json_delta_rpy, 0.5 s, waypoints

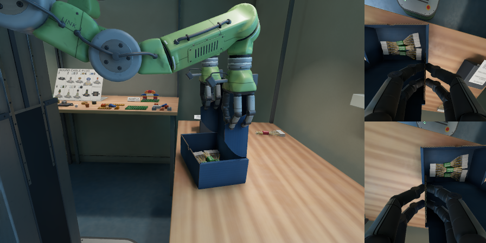R 551 -26 199, 7 1 -100, -25 97 0, 0, tips 19 -5 147, 18 8 147, -18 7 146, -18 -6 146. L 500 184 199, 7 2 -100, -22 97 0, 0, tips 18 6 146, 18 -7 146, -18 -7 146, -18 6 146. Base. Camera 401 -553 367, -1 95 -30, 100 2 2

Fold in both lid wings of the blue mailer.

{"right": {"position": {"x": -36.2, "y": -4.2, "z": -21.4}, "rotation": {"roll": 7.4, "pitch": -18.0, "yaw": -7.8}, "thumb": {"thumb_x": -0.1, "thumb_y": 17.0, "thumb_z": -9.3}, "index": {"index_x": 0.0, "index_y": -24.0, "index_z": -13.4}, "middle": {"middle_x": 0.0, "middle_y": -21.8, "middle_z": -11.8}, "ring": {"ring_x": 0.0, "ring_y": 19.8, "ring_z": -11.1}}, "left": {"position": {"x": -34.2, "y": -13.5, "z": -21.6}, "rotation": {"roll": 1.8, "pitch": -19.0, "yaw": 6.4}, "thumb": {"thumb_x": 0.0, "thumb_y": -14.6, "thumb_z": -7.4}, "index": {"index_x": 0.0, "index_y": 20.7, "index_z": -11.0}, "middle": {"middle_x": 0.0, "middle_y": 23.8, "middle_z": -12.9}, "ring": {"ring_x": 0.0, "ring_y": -22.6, "ring_z": -12.6}}}
